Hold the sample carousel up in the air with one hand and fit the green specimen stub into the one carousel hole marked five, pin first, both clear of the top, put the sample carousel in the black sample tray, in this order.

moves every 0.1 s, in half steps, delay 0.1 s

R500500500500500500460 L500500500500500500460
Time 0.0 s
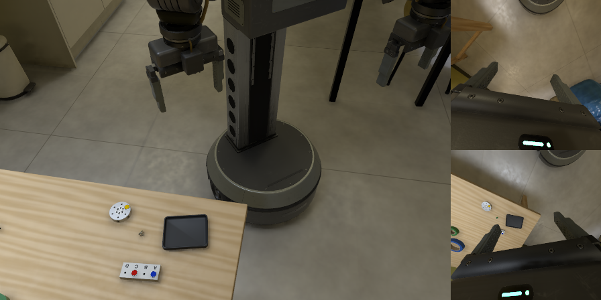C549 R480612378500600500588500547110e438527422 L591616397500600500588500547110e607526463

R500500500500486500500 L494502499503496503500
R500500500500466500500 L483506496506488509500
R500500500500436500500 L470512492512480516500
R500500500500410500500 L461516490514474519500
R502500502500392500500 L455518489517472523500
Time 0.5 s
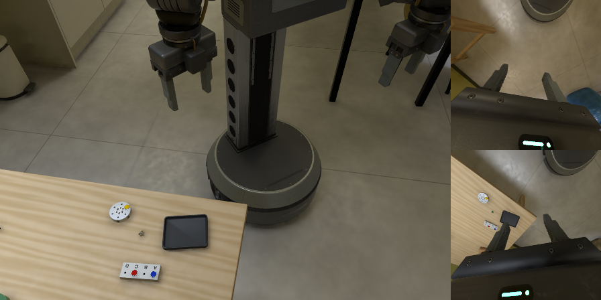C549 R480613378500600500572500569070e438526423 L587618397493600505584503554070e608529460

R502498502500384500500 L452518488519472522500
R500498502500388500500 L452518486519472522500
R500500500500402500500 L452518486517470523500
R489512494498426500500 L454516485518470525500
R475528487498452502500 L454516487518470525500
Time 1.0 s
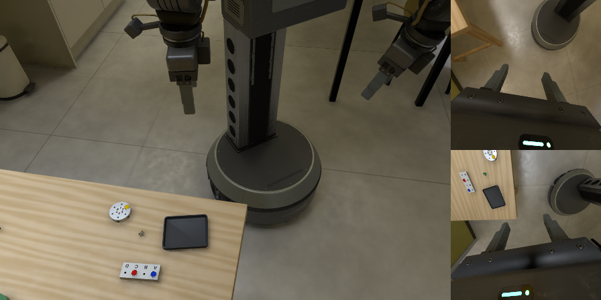C549 R480613378500600500492500600070e440524424 L576622393472595515567508574070e612541452

R457548479498466502500 L454516485517470523500
R442564469497466505500 L452516484517470523500
R431574466497464505500 L452514484517470523500
R429576466497462505500 L452514484517472523500
R431576466497462505500 L453514483517472523500
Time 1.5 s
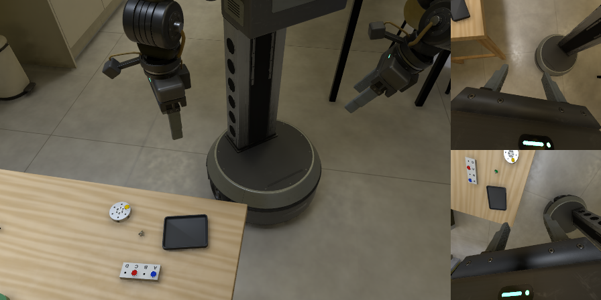C549 R468626372498600498461501592070e436530420 L564626390451585519545506589070e617554446

R433576465495462505500 L455514483515472523500
R431576466495462505500 L462512486515474521500
R431576466495462505500 L469510488512478516500
R429576464495462505500 L478506492508486510500
R431576464495462505500 L489502496503494505500
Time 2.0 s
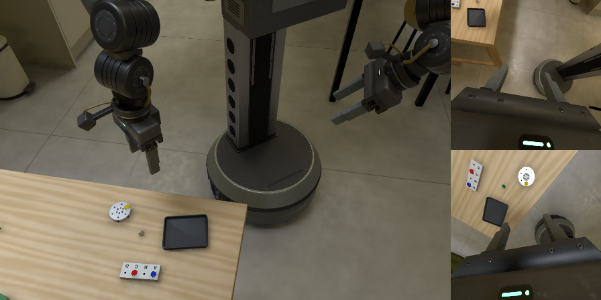C549 R452645363495600495434501575070e430542415 L555629386434573517525500597070e621566442

R433574465495462505500
R436572467495464505500
R442562469495468505500
R452552476497474503500
R468534484497484503500
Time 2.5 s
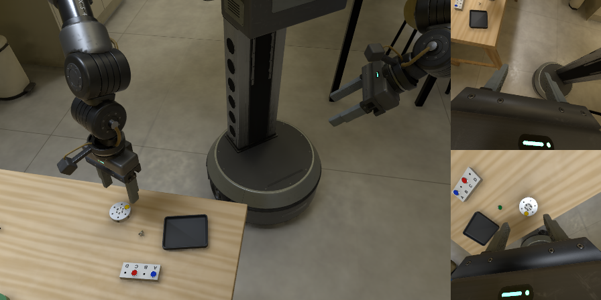C549 R436662355494599490415500552070e426553410 L554629386433572517524500597070e621568442

L500500502
R497502497498498500500
R502498500
R502498500
hold
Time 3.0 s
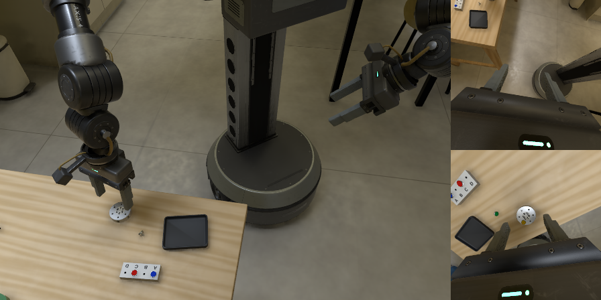C549 R433665354494599489412500547070e425557409 L554629386433572517524500597070e621568442

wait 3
R502498502
hold
hold
R500502500500500500496
R500520500
R500540500
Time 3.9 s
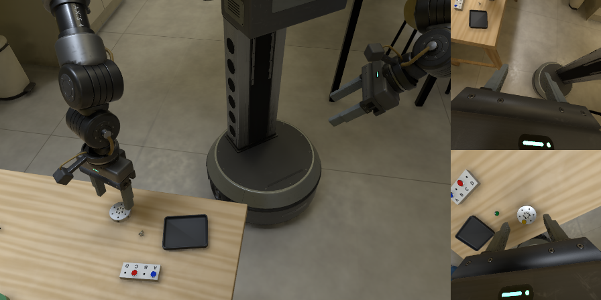C549 R434665354494599489412500547067e425557409 L554629386433572517524500597070e621568442

R498554500
R500552498500500500494
R498544498
R500530498
R500516500
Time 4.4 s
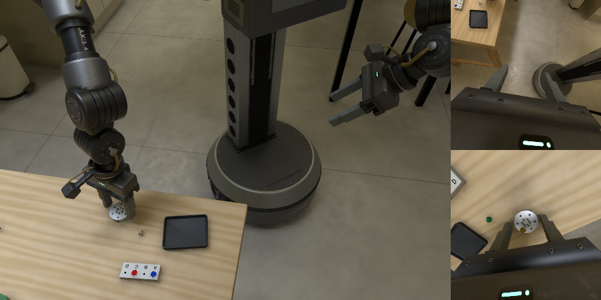C549 R433677354494599489412500548060e426564406 L554629386433572517524500597070e621568442

hold
hold
R500498500500500500460
R500498500500500500460
R500500500500500500460
R500500500500500500460
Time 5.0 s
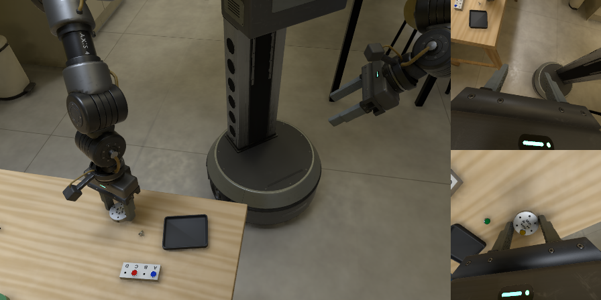C549 R433678354494599489412500548050e426565405 L554629386433572517524500597070e621568442

R500496502500500500490 L498500500500498502500
R502474502500500500490 L489504494497492507500
R508448500500498500490 L478506490497486513500
R535430503500486500500 L468510484496478521500
R565432507500474500500 L461510482495474526500
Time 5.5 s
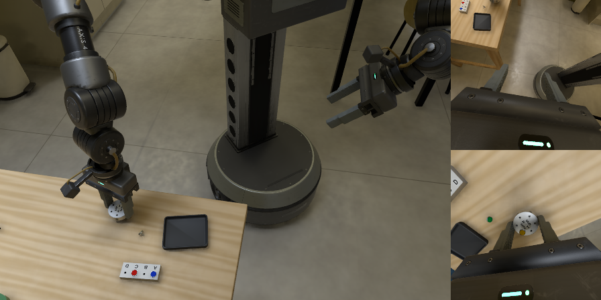C549 R434674353494599489412500547049e425562407 L552630384429569513519502598070e624571442

R588442510500464502500 L458512476494470530500
R598456508500462500500 L456512477494470530500
R600462509502460500500 L456514477494470530500
R600464509502460500500 L456512477494470530500
R598464510500462500500 L456510477494470530500
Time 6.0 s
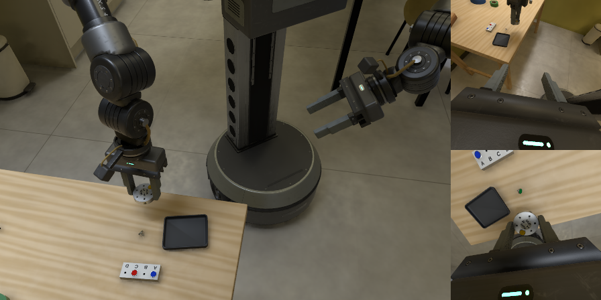C549 R453661355497599488402500522049e432551406 L542633379415552492495507600070e633587443

R600462509500460498500 L456510477494468530500
R598462510500460498500e555460488 L458510476494470530500
R598464510500460500500 L458512476494470530500e490596512
R598464510500460500500 L460512476494470530500
R598464510502460500500e543484489 L460512478494470528500
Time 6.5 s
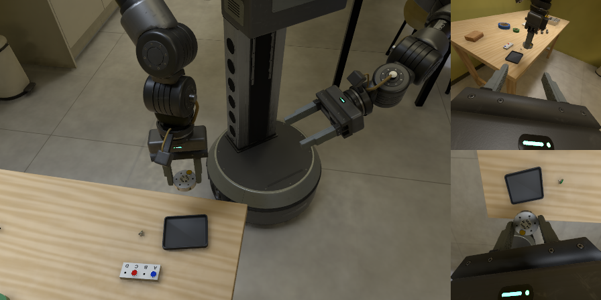C549 R477652357501599487401499489049e446541403 L531635374410530469469507595070e635607445

R598462510502462500500e530496487 L461510480494470528500
R596464510500462500500e525508482 L463512479494470528500
R594464509500462498500e531504481 L470510482495474524500
R590466509500464498500e535502482 L479508486496480517500
R579470508500468500500e533502483 L488502492498488511500
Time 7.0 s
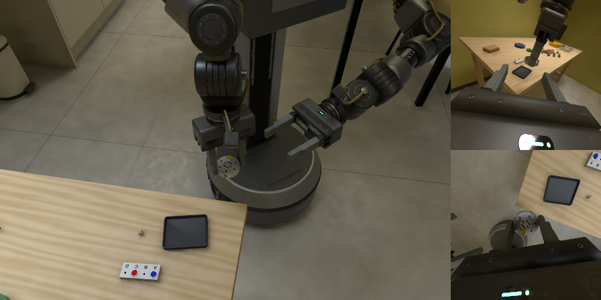C549 R500643360505599489409499458049e455540399 L523638368416508447447502585070e627628449

R561478507500476500500e526508486
R535488503500486500500e512508491
Re503504497
hold
hold
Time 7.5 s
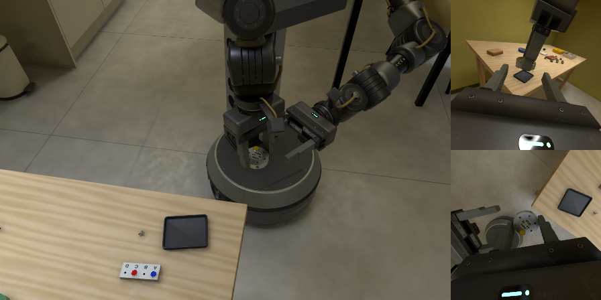C549 R513639361507599490418499442049e460540396 L521638367418504442442500582070e625631450

hold
L485502489498502500496
L469502478
L453502469
L453502469500500500493
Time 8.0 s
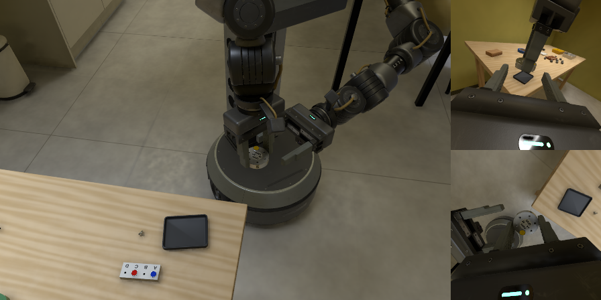C549 R513639361507599489418499442049e460540396 L519639365418503443443500582067e621631449

L460502474
R500498502 L472500482
L485498489
hold
L500500500
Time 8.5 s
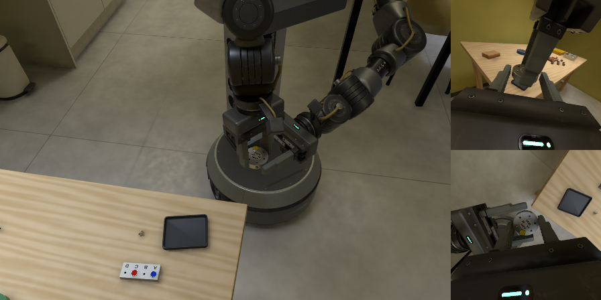C549 R512639361507599489418499443049e460540396 L510639360418503443443500582060e609629446

L500500502500500500460
L500500502500500500460
L500500500500500500460
L500500500500500500460
L500500502500500500490
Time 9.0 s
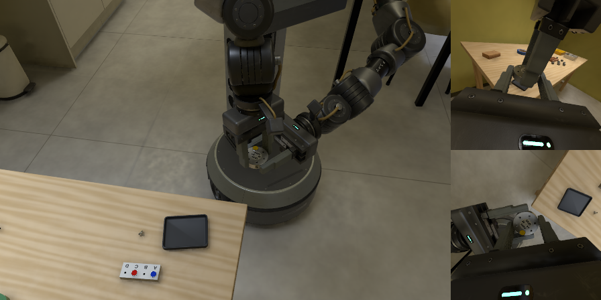C549 R512639361507599490418499443049e460540396 L510639359418503443443500582049e609629446

L500500502500500500490
R502498500500500500513 L500500502500500500490
hold
hold
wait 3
R500496502 L500498500
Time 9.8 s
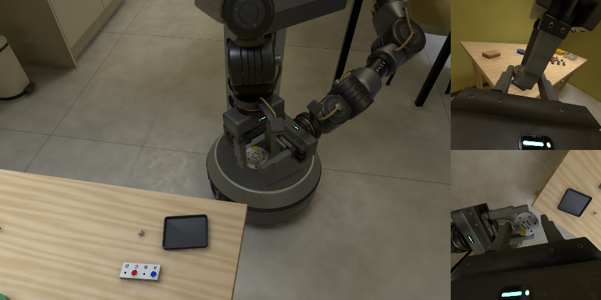C549 R513639361507599490418500442062e460540396 L510639360418503443443500582049e609629446

R498472502
R492446502
R462434494500496500500 L502498500500496500500
R429444484500492500468 L502498500500492500500
R400474474500490500500
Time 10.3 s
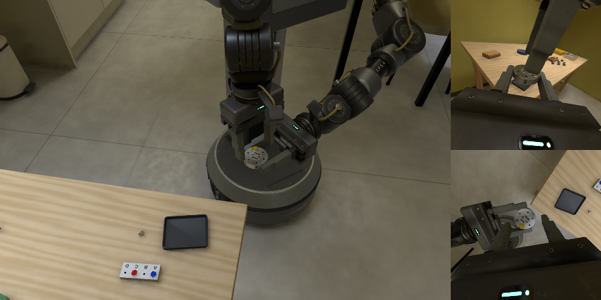C549 R510631360507599489419499442062e457536400 L510639359418503443443500582049e609629446

R391504468500488500500 L498500500502496500500
R391534468500488500500
R399552468500488500500
R406566473500490500500
R411574474500490500500e454556496
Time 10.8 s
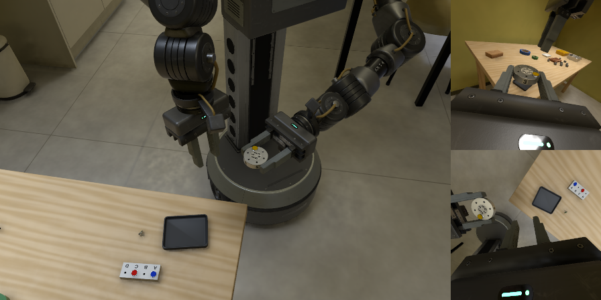C549 R486632353509599490425500434030e441541405 L510639359420504440440500580049e609630447

R415580475500490500500e458558495 L500500500
R415584475498490500500e464560493
R417584477498490500500e470556494
R417582477498492502500e476554493
R420580478500492500500
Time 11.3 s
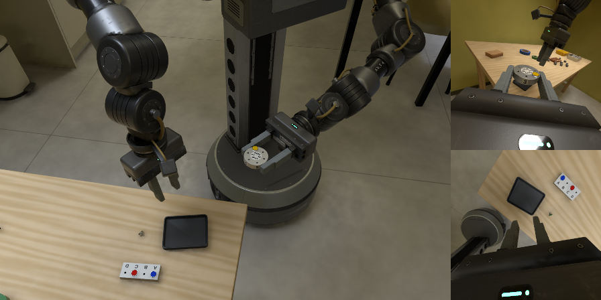C549 R465651347510599491431500428030e432555404 L510639359420504440440500580049e609630447

R424576479500492500500
R435566481498492500500
R450550484
R474528491498496500500
hold
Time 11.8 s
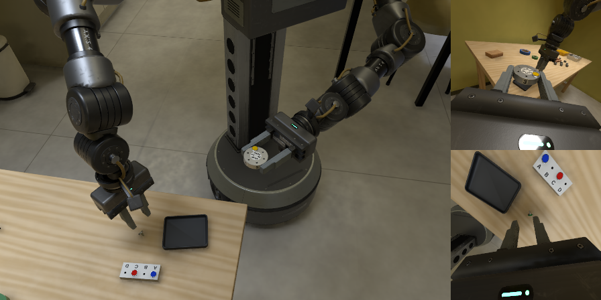C549 R448669342510599492435500424030e430566401 L510639359420504440440500580049e609629447

hold
hold
hold
hold
R500518498500502500496
R502536498500502500491
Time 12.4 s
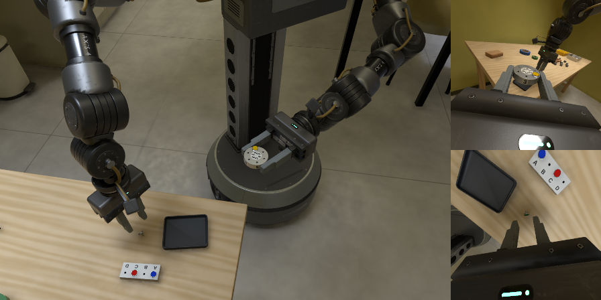C549 R446670342510599492436500423030e429567401 L510639359420504440440500580049e609629447

R502544498
R502534498
R500520498
hold
hold
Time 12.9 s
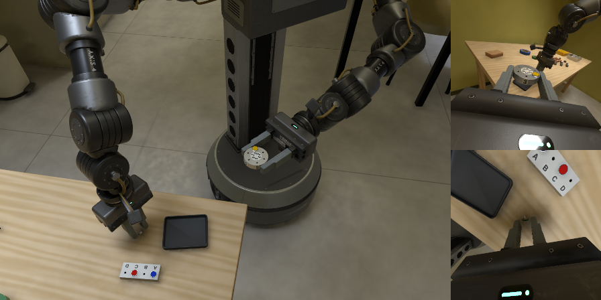C549 R446678341510599492435500424021e431571398 L510639359420504440440500580049e609629447

R500498502500500500479
hold
hold
hold
hold
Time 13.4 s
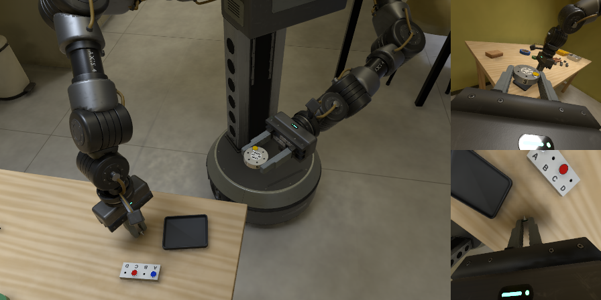C549 R446678341510599492435500424012e431571398 L510639359420504440440500580049e609629447

hold
R502494500
R502470502500502498500
R507446503503508497500
R516442507509518494500
R525456513515530493500 L500498502
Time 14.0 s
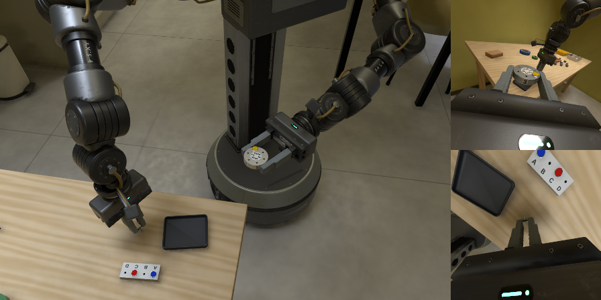C549 R447672342511599492433502426011e430569400 L510639359420504440440500580049e609629447

R532470514519536492500
R533476511518536490500
R534476513518538490500
R532476516518538490500
R534474515518538488500
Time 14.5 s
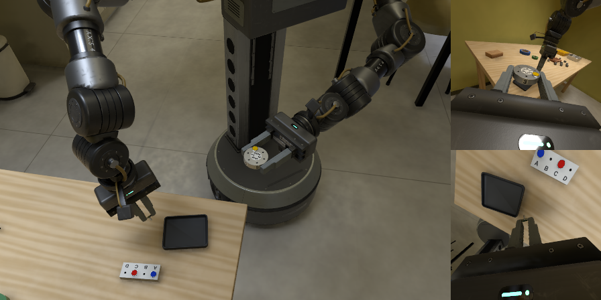C549 R454665345518598502415517450011e432566400 L510639359420504440440500580049e609629447

R534476513518536488500
R533476511518536488500
R531476512520538490500
R533474511520538490500
R534474513518538490500
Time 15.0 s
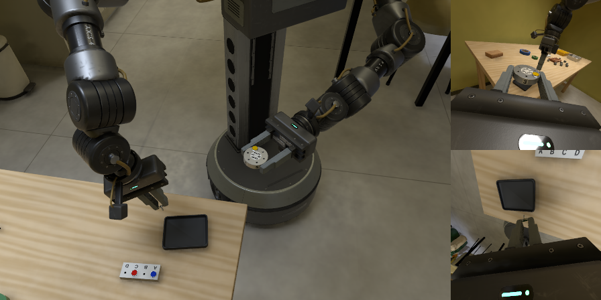C549 R462659348529595510406530483011e432566400 L510639359420504440440500580049e609629447

R533474511518536490500
R533474511518538490500
R533476511518536490500
R535476511518538488500e480520510
R533474511518536488500
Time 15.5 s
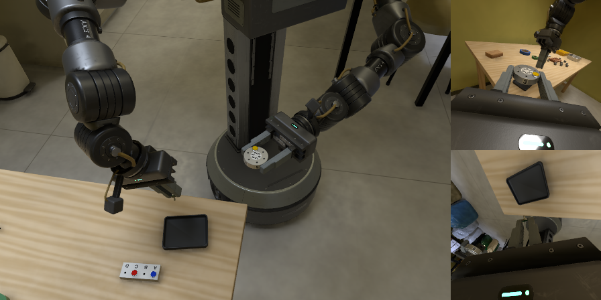C549 R470653350540591513409538517011e430567401 L510639359420504440440500580049e609629447

R533474511518538488500
R533474511518536490500
R533476511518536490500
R533474509518536490500
R533474509518538490500
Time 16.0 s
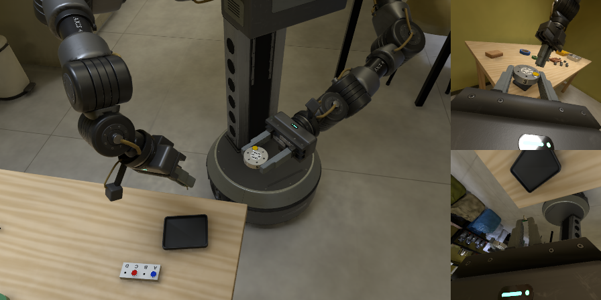C549 R478647353552584512423540550011e424571404 L510639359420504440440500580049e609629447

R532474507518538488500
R533474509518538488500
R535474509518536488500
R533474509518536490500
R532474507518538490500
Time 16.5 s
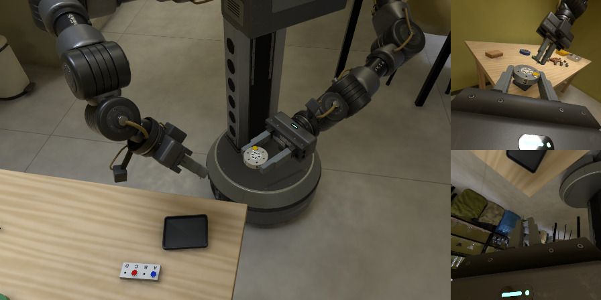C549 R486641355562578506447537576011e418576409 L510639359420504440440500580049e609629447

R532474507518538490500
R532474507518538488500
R532474507518538488500
R530474508518538490500
R530474508518538490500
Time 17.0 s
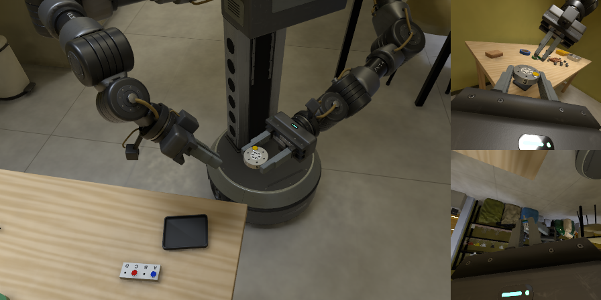C549 R494635356569572496477527593011e414581414 L510639359420504440440500580049e609629447

R530474508518536490500
R532474505518536488500
R530474506518538488500
R530476506518538490500
R532476507518538490500
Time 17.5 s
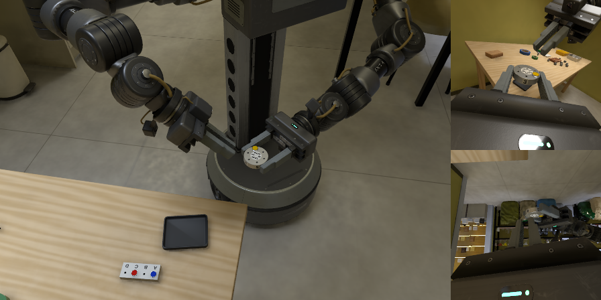C549 R501629358573567485509513599011e411584417 L510639359420504440440500580049e609629447

R536484505516534490500
R547504498512528491500
R553524491509520494500
R548534488505512497500
R535530491
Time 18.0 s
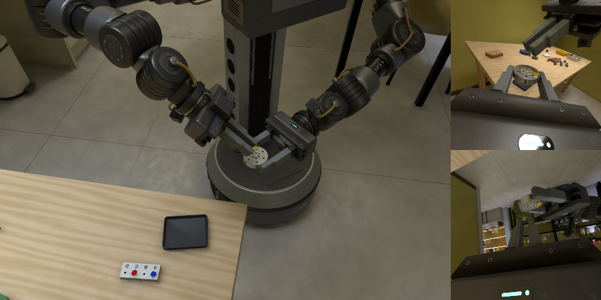C549 R511629357572565475533500594011e412582416 L510639359420504440440500580049e609629447

R517518494
hold
hold
hold
hold
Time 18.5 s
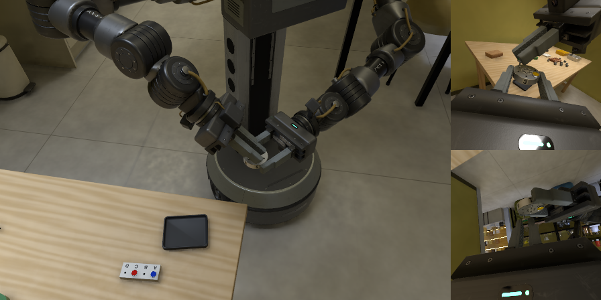C549 R514632356572565474534500594011e415580412 L510639359420504440440500580049e609629447

hold
R500502500506500499500
R498504498510500498500
R498506498
hold
R500504502
hold
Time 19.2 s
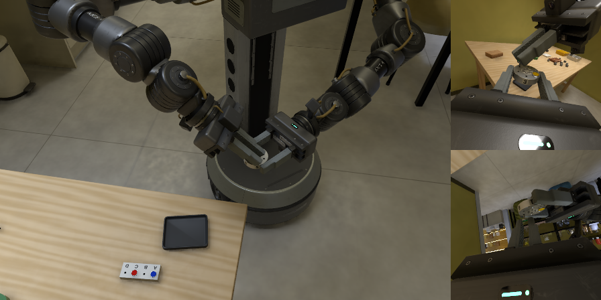C549 R514633356573565477534495594011e416579412 L510639359420504440440500580049e609629447

R500504502
R500506500
R500506500
R500508500
R500506500500500500500
